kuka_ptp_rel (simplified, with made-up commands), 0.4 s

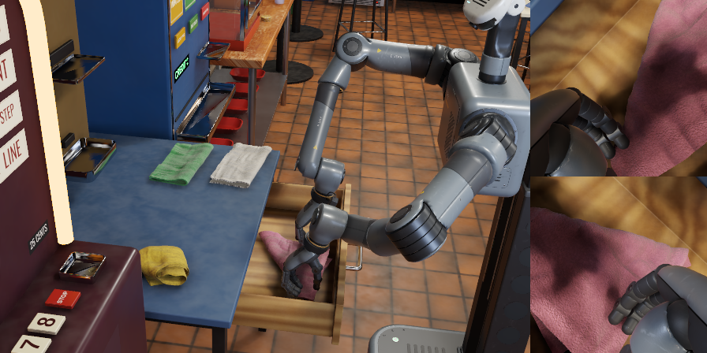R joints 97 27 -127 93 -100 35 -90, 424 -28 661, -40 -1 -92, 91 3 -40, 31, tips 17 23 123, 26 71 124, 6 71 124, -15 71 121. L joints 45 66 -88 120 31 -55 76, 439 174 661, -30 6 -95, -94 13 30, 31, tips 17 -23 123, 26 -70 125, 6 -70 125, -15 -71 121. Torso joints 574. Base. Camera 403 1498 1705, 10 -87 -48, -99 -14 3

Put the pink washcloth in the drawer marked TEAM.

R: PTP_REL {A1 -0.17, A2 -0.12, A3 -0.03, A4 -0.20, A5 -0.08, A6 -0.06, A7 0.02}
R: GRIP(31.1)
L: PTP_REL {A1 -0.22, A2 -0.31, A3 -0.06, A4 -0.48, A5 -0.25, A6 0.22, A7 0.02}
L: GRIP(30.6)
